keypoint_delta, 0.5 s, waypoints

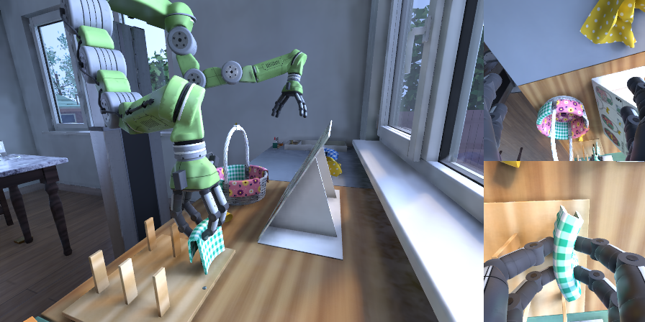R -90 242 415, 7 100 -2, 93 -7 -37, 14, tips 19 -15 145, 18 15 145, -18 15 146, -18 -15 146. L 218 47 1077, -17 97 -20, 75 0 -66, 126, tips 18 74 147, 18 -74 147, -18 -74 147, -18 74 147. Base. Camera 328, -1 24 97, 100 4 0

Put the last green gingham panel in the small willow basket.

R502427503513499495487501505t500529483i500459473m500457472r500543470 L500500501 B500500500
